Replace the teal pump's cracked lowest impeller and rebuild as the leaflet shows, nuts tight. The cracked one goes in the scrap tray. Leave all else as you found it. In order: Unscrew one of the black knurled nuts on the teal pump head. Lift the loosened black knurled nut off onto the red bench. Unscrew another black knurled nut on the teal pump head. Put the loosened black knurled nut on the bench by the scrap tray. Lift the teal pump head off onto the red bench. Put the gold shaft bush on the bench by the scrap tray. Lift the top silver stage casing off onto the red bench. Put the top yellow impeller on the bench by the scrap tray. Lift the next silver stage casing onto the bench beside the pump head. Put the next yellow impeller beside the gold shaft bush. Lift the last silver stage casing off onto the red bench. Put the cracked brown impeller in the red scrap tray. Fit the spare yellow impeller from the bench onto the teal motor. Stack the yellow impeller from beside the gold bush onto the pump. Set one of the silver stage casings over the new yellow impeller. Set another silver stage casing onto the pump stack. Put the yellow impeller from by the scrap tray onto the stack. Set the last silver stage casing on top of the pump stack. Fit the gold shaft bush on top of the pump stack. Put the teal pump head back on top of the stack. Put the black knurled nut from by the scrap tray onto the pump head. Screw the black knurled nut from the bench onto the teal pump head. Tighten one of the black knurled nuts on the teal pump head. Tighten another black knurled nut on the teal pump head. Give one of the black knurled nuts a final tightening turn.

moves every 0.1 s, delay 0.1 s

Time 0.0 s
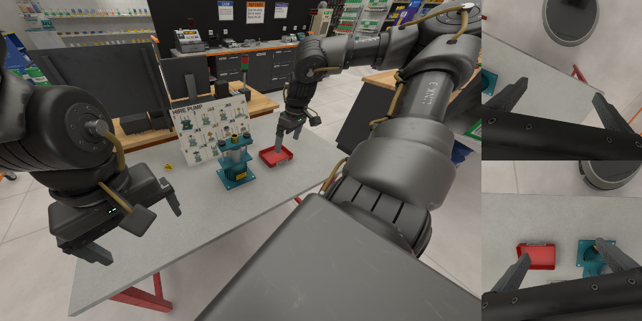C544 R545595372500600500427500432110e597510343 L457573279500600500427500431110e408487241 E457543

hold
B502500496
B506500487
B512500474
R501501501 B519499460
B525499448
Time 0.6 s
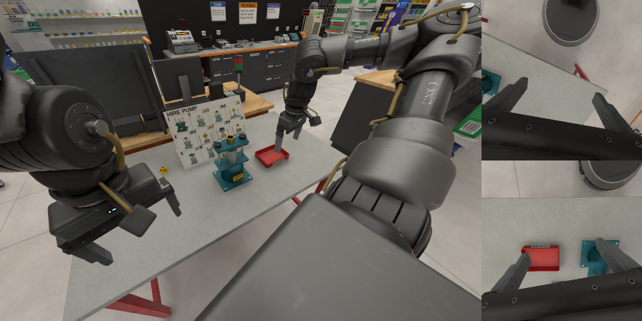C544 R545595373500600500427500432110e596510344 L457573279500600500427500431110e409487240 E457543

R501501501 B529498439
L501500501 B533498431
B536498424
R501500500 B538497421
B539497418
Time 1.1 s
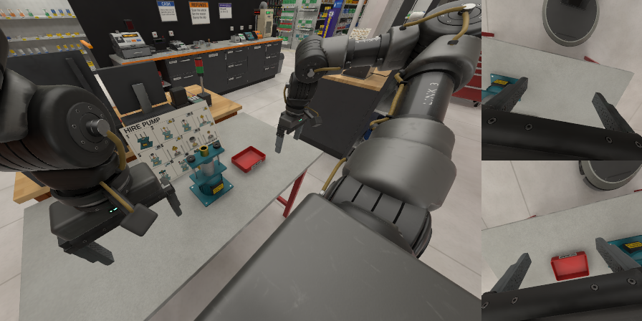C544 R546595372500600500427500432110e595511344 L458573279500600500427500431110e409487237 E457543

B538497421
B537497424
B533498430
B529498440
B525498448
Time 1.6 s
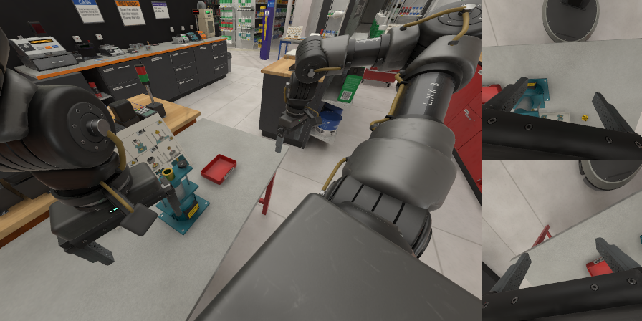C544 R546595372500600500427500432110e596511343 L458573279500600500427500431110e409487238 E457543

B520499459
R499499499 B513499473
B506499487
R498499499 L499499497
R499499498
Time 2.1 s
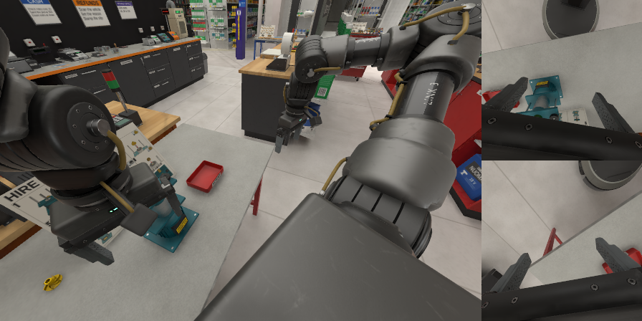C544 R546595372500600500427500432110e597510342 L458573279500600499427500431110e409487241 E457543

hold
R500500500
hold
hold
hold
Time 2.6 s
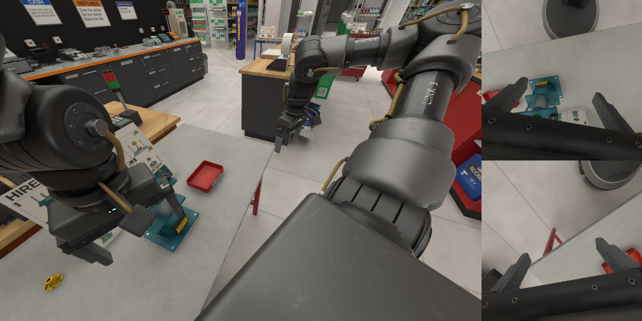C544 R545595372500600500427500432110e597510342 L457573279500600500427500431110e408487241 E457543

B500500500
E512503
E538510
E572518
E602525
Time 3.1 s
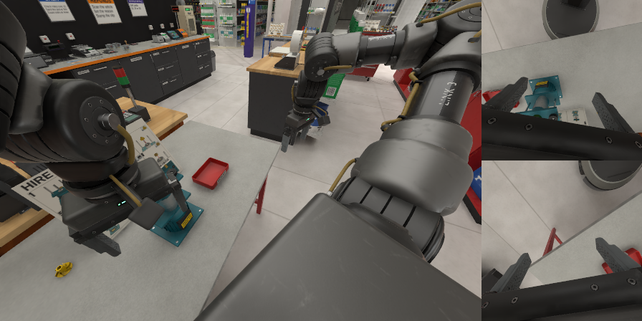C545 R556595369500600500422500437110e605510335 L461573282500600500422500437110e410486248 E461544

E615529
E609527
E583521
hold
hold
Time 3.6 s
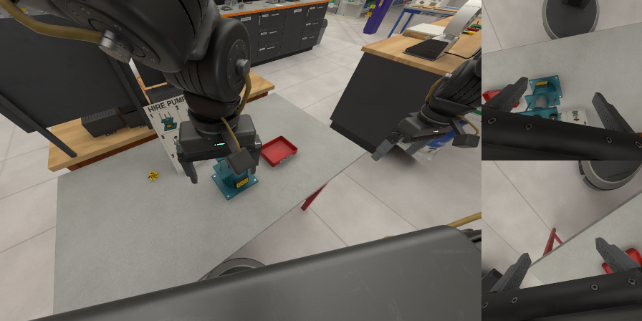C552 R619592324500600500401500484110e645507271 L493570296500600500401500484110e432483293 E491552

hold
hold
hold
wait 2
R500492500e495489497
R500482500e489477494
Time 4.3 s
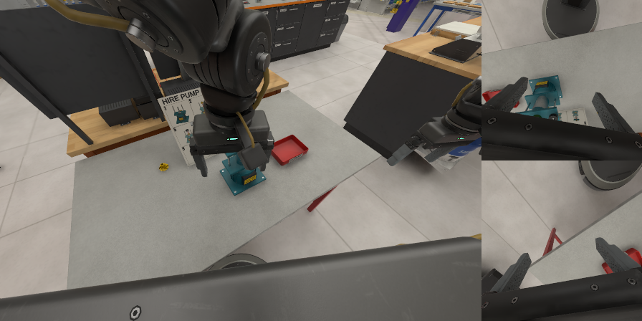C553 R623592319500600500401500489110e647507264 L497570296500600500401500489110e435483296 E494553

R499468500e481464490
R499461499e479463488
R499460500
R500466500
R501475500
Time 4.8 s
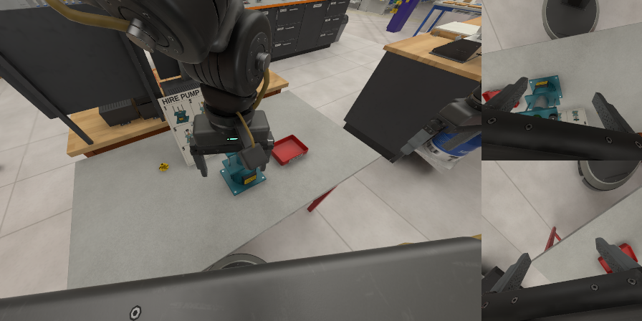C553 R623577319500600500401500489110e639492260 L497570297500600500401500489110e435483296 E494553

R501484500
R500492500
R499497500
hold
hold
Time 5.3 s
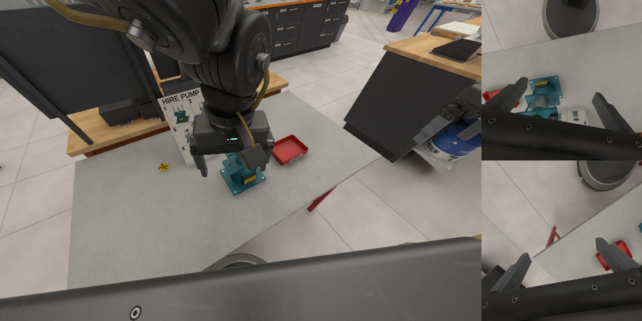C553 R623569319500600500401500489110e636488258 L497570296500600500401500489110e435483296 E494553

hold
hold
R500500500501500501500
R501499501502499501500
R502499502503498502500
R502500503504498504500
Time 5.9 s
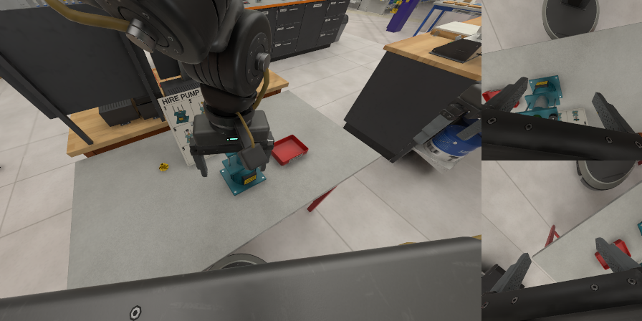C553 R623569319499600502401499488110e636489257 L497570296500600500401500489110e435483296 E494553

R502500504505497505500
R503500505506496506500
R503500507508496506500
R502500509510495507500
R501500510511494508500
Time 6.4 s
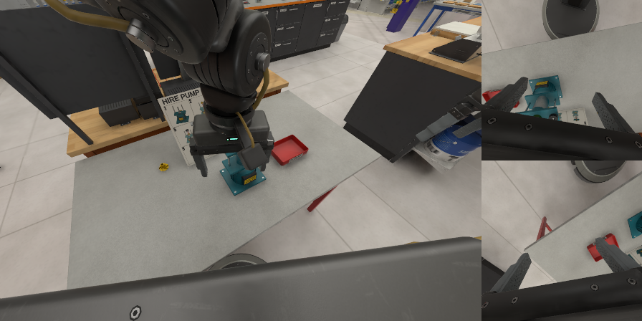C553 R624569322489599512402491482110e642495252 L497570296500600500401500489110e435483296 E494553

R500500512512493508500
R498500515513491509500
R496500518515490509500
R493499521516490509500e518541494
R490498524517489509500e518546498
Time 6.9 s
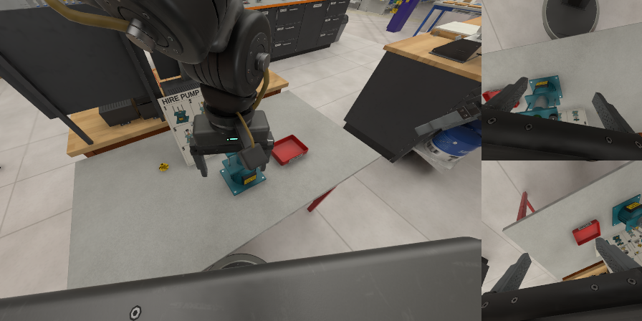C553 R624569329471590531408483464110e651510246 L497570296500600500401500489110e435483296 E494553

R486496526518488509500e515546504
R483496529518487509500e512544509
R477497530518487509500e509547516
R471500531516486509500e506546524
R464504531513486509500e503545533
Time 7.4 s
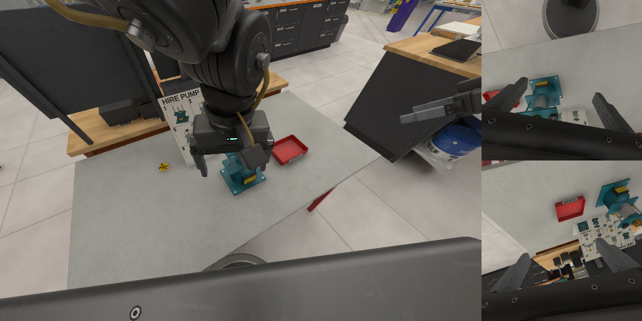C553 R615568343449572547422484440110e658532249 L497570297500600500401500489110e435483296 E494553

R457510530509485509500e497541539
R448515529506483509500e492536546
R439518527503482508500e486529552
R432517524501481506500e481520557
R427514520500480503500e474512559
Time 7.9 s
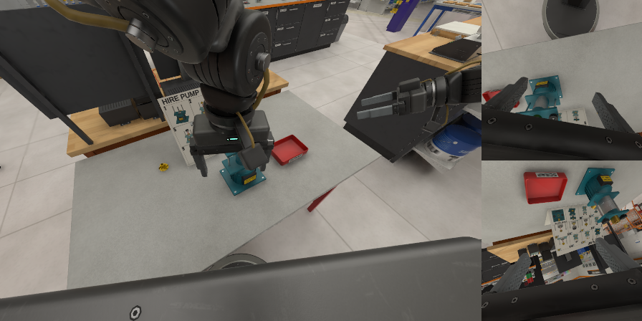C553 R590574358426557537445482418110e655552270 L496570296500600500401500489110e435483296 E494553

R425510515501479500500e471501561
R425507511502478497500e466491560
R429504507503478494500e462482556
R434502504503479491500e459473553
R442501502504481488500e456465546
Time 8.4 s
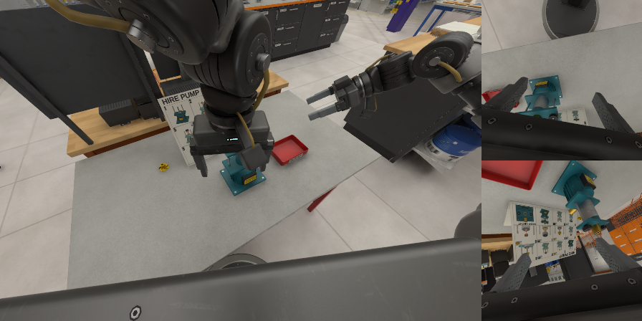C553 R553579364420559508479485403110e639551300 L497570296500600500401500489110e435483296 E494553

R453501501504483485500e457457538
R466502500504486484500e457454529
R479503500503488483500e460454521
R490503502502491482500e461454515
R499503504501494481500e462455510
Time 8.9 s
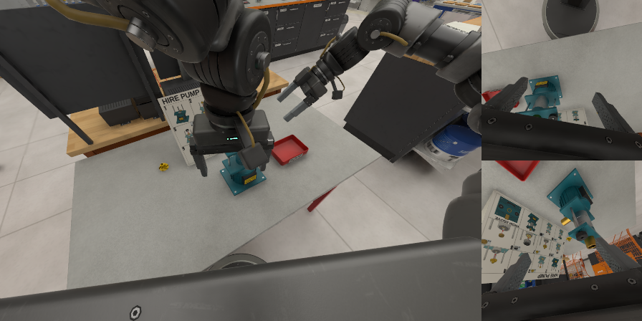C553 R534580365438578492503493400110e618531318 L497570296500600500401500489110e435483296 E494553

R505501505500497481500e463457506
R511498505500500481500e465459502
R516494506500502482500e468462498
R519490507501503482500e469464495
R520487507501505484500e470467494
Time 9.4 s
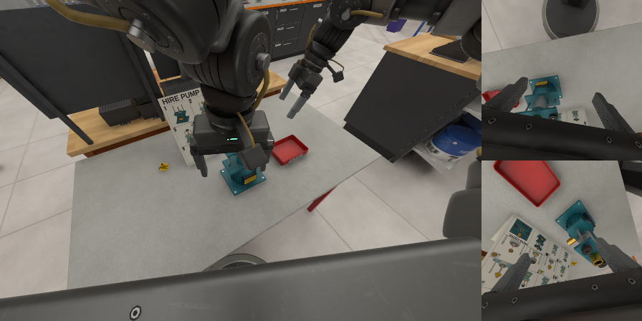C553 R539579368466594491503492400110e600510321 L497570296500600500401500489110e435483296 E494553

R520485507501506485500e472470492
R520483506502506486500e475473491
R519482506503505487500e477476491
R517483505503505489500e480479491
R516484505502505491500e483482491
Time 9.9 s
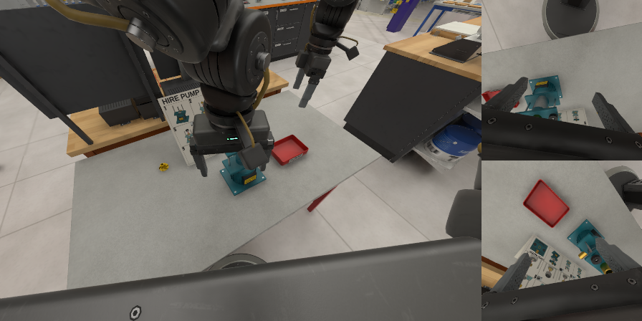C553 R549571371489599496492496400110e587495317 L497570296500600500401500489110e435483296 E494553

R513485503502504493500e486486492
R510487503502504494500e489489494
R507491502501503496500e492493496
R504494501501502498500
hold
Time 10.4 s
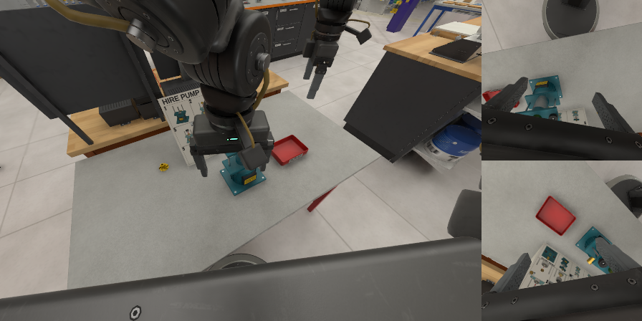C553 R554565373499600500485500401110e581489313 L497570297500600500401500489110e435483296 E494553

hold
hold
R500509500500499500460 L499502507500497500500
R500519500500499499460e508514509 L497505517500494500460
R500533500500500499460 L495510530500487500460
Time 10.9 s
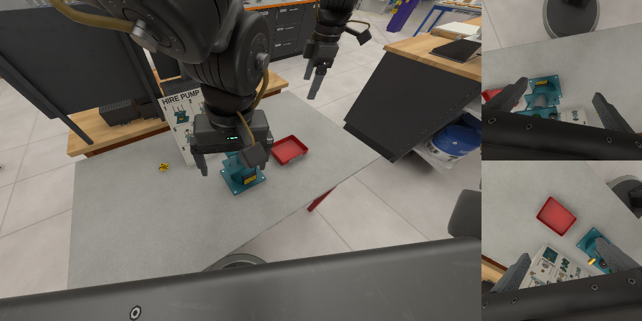C553 R555567373500600500485500401106e581489314 L496570298500600500401500486110e435484297 E494553

R500541501500500500460 L493514541500481500460
R500542501500500500460 L492516549500474500460
R500536500 L492517552500470500460
R500526499500500500500e508519510 L492516551501470500471
R500517499e507516508 L492515547501473500500
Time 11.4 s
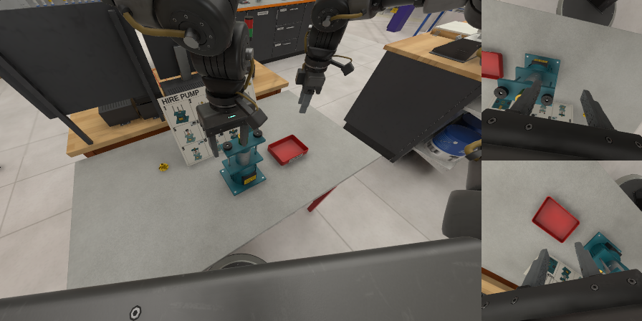C553 R555585372501600500485500401044e587499320 L493577320500600499414499449060e434491303 E494553

R500508500 L493513540501479500500
L495511533501484500500
L496507524501490500500
L497505515501494500500
L498502507
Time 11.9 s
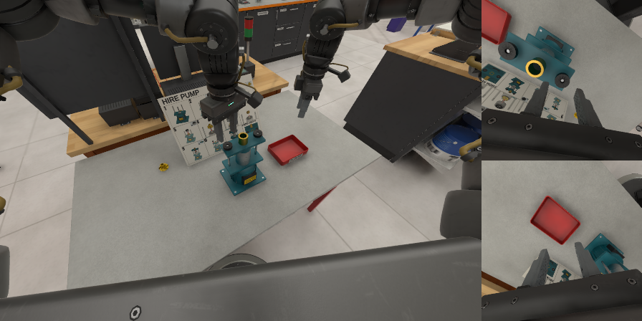C553 R555588373500600500485500401044e588503322 L490583337500600499433499426044e436499308 E494553

hold
hold
hold
L501506497500519500500
L500513494500536500500
L500521494500534500500
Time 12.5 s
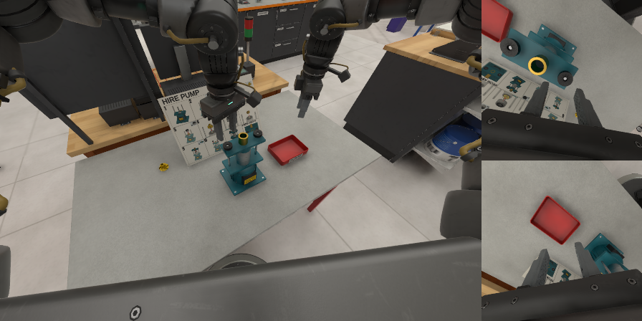C553 R555588373500600500485500401044e588503322 L490584338500600500428500430044e437499308 E494553

L500525497500519500500
L500524499500508500500
L500517500
L500509500
R500500499 L500505499500500500475
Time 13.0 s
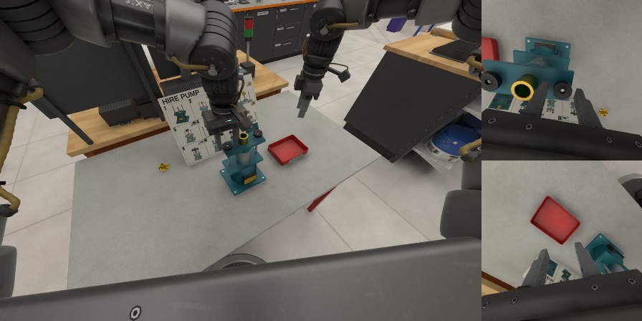C553 R555588373500600500485500401044e588503322 L490595337500600500409500458044e437503311 E494553

hold
hold
hold
hold
hold
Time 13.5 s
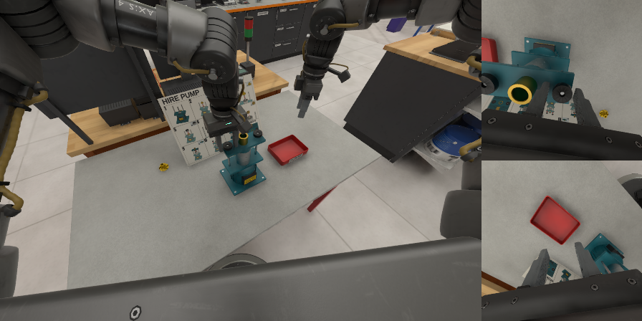C553 R555588373500600500485500401044e589503322 L490596337500600500409500458034e437504311 E494553

hold
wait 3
L500499500500486500500
L500499500500470500500
L501499500500455500500
L501499500500446500500
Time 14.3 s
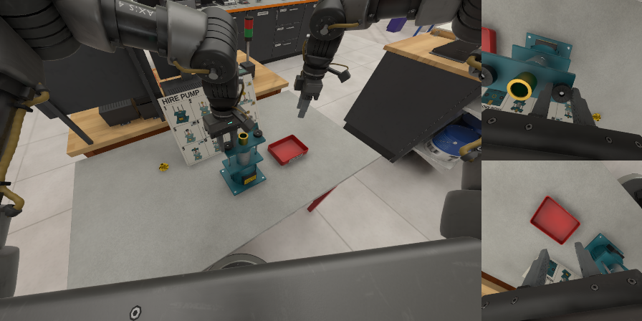C553 R555588373500600500485500401044e589503322 L490596336500600500418500442031e436505312 E494553

L501499500500441500500e498507503
L501499500500440500500e499500500
L501499500500440500500
L501499500500440500500e500498499
L501499500500440500500
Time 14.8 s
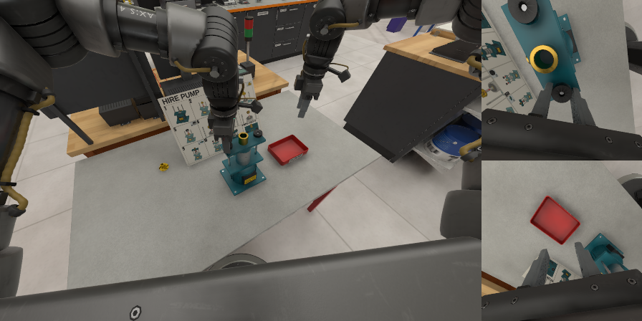C553 R555588373500600500485500401044e589503322 L490596337500600500503500400031e435509314 E494553

L501499500500441500500e500498499
L501499500500440500500e500499500
L501499500500440500500e501496498
L501499500500441500500e500498499
L501499500500441500500e499500500
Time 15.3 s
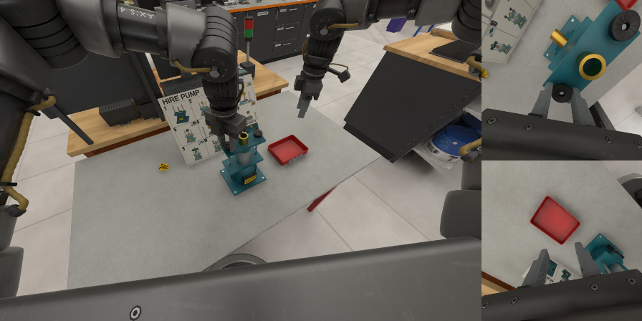C553 R555588373500600500485500401044e589503322 L490596336500600500588500453031e436508313 E494553

L501499500500440500500e500499500
L501499500500441500500
L500499500500440500500e500498499
L500499500500440500500
L500499500500440500500e501498499
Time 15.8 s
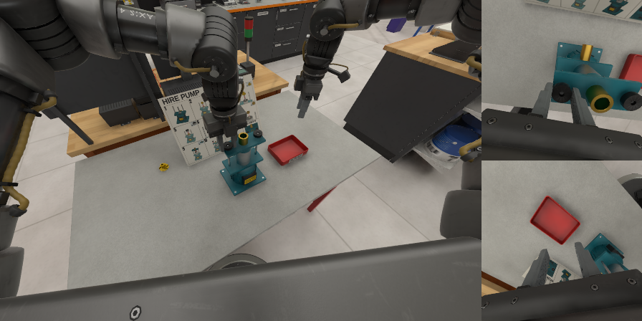C553 R555588373500600500485500401044e589504322 L490596336500600500586500551031e435509314 E494553

L500499500500441500500e501498499
L500499500500441500500e502496498
L500499500500440500500e501498499
L500499500500440500500e500500500
L500499500500440500500e501498499
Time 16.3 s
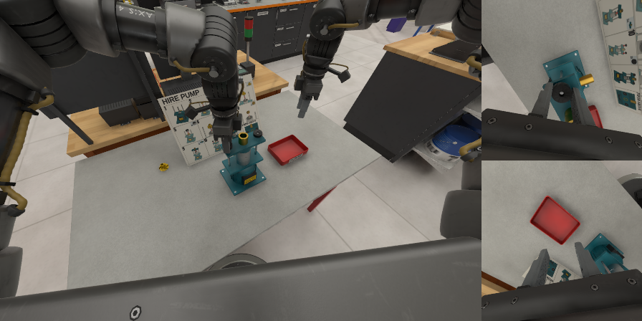C553 R555588373500600500485500401044e589503322 L490596336500600500498500600031e435508313 E494553

L500499500500440500500
L500499500500442500500e499505502
L500499500500450500500e500500500
L500499500500461500500
L500499500500477500500
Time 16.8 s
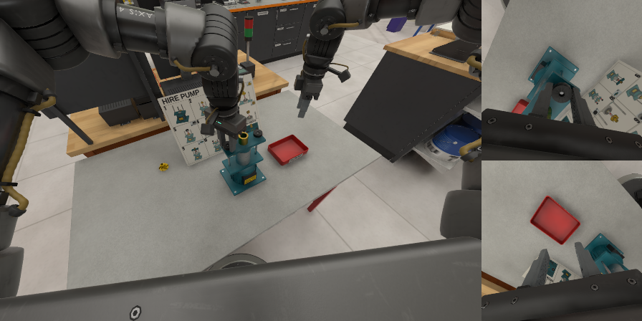C553 R555588372500600500485500401044e589503322 L490596336500600500415500553031e435509313 E494553

Le500498499
hold
L500499500500500500500
hold
L500499500500500500515
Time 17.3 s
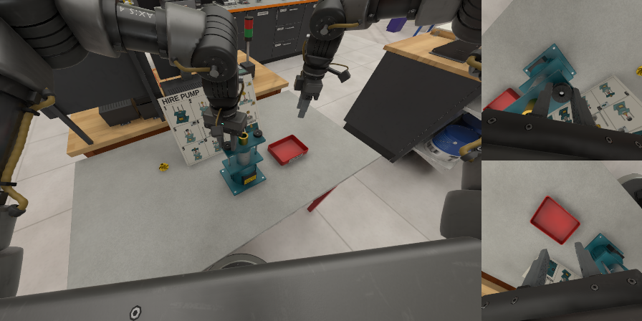C553 R555588373500600500485500401044e589503322 L490596336500600500406500535031e435508313 E494553

L500499500500500500509
hold
hold
L500500499500507500500
L500500499500521500500
L500500499500536500500
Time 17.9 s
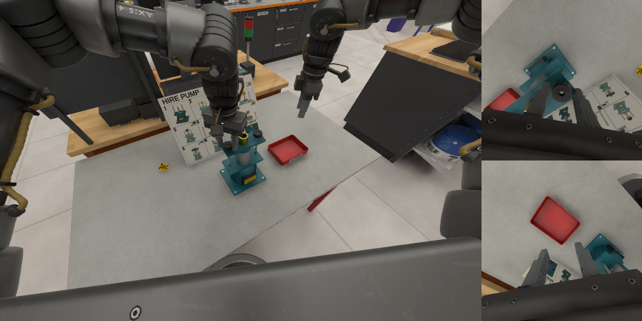C553 R555588373500600500485500401044e589503322 L490596336500600500407500537040e435508313 E494553

L500500500500549500500
L500500500500557500500e505488494
L500500500500560500500
L500500499500560500500
L500500500500560500500e506487492
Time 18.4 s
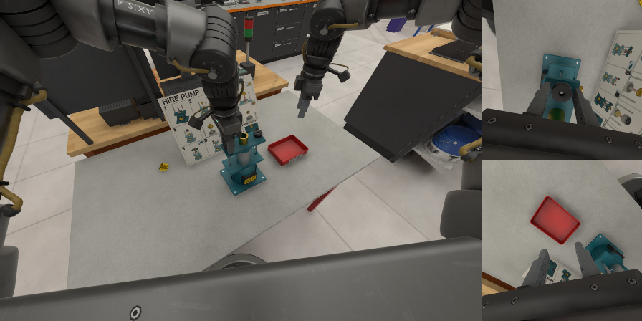C553 R555588373500600500485500401044e589503322 L490596336500600500465500594040e437504311 E494553

L499500500500559500500
L500499500501560500500
L500500500501560500500
L500500500500560500500e509487491
L500500500500559500500
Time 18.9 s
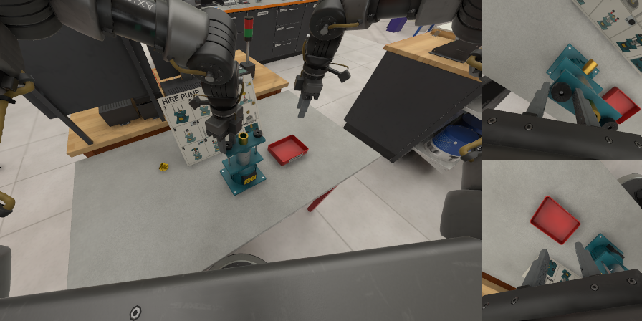C553 R555588373500600500485500401044e588503322 L490596336500600500564500577040e440498308 E494553

L500499500500559500500
L500499499500560500500
L500500500500559500500
L500500500500560500500e503496497
L500500500500559500500e499501501
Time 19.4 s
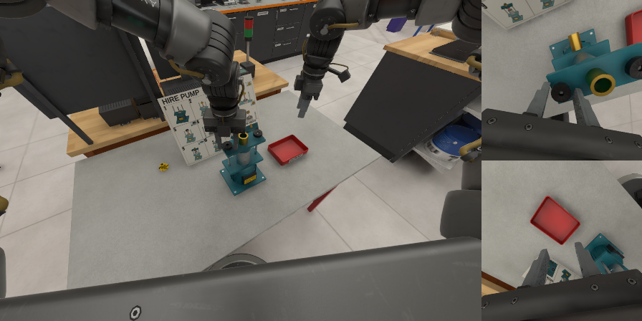C553 R555588373500600500485500401044e588503322 L490596336500600500599500484040e444493304 E494553

L500500500500559500500
L500500500500559500500e499500500
L500499500500559500500e499500500
L500500500500559500500e498501501
L500500500500560500500e498501501
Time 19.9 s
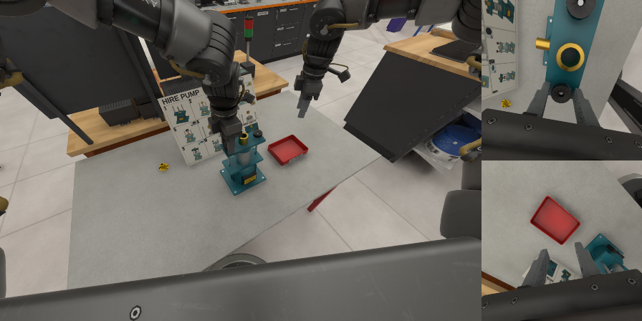C553 R555588373500600500485500401044e588503322 L490596336500600500537500407040e444493304 E494553

L500500499500560500500
L500500500500559500500e500499499
L500500500500560500500e500499499
L500500500500555500500e497502502
L499499500500546500500
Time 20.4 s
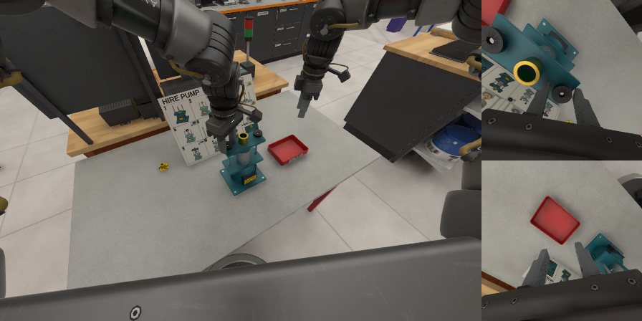C553 R555588373500600500485500401044e588503322 L490596336500600500438500421040e444493303 E494553

L499500500500531500500
L500500499500515500500
hold
L500500500500500500500
L500500500500500500479
